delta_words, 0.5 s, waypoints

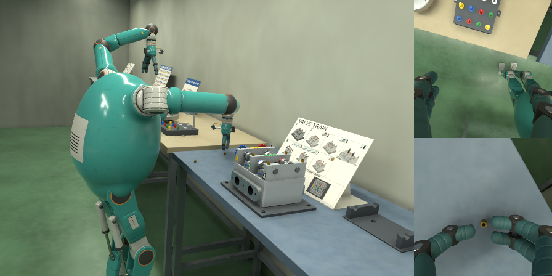R 133 513 1827, 0 100 0, 18 0 98, 20, tips 0 -19 130, 12 18 130, -12 18 130. L -325 145 2108, 0 100 0, 59 0 -81, 126, tips 0 75 145, 12 -74 147, -12 -74 147. Base. Camera 1400, 2 24 97, 100 -7 0

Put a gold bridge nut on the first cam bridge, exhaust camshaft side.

R down 30 away 1 tipaway 0 close 1i500500500m500500500 L right 0 B500500500
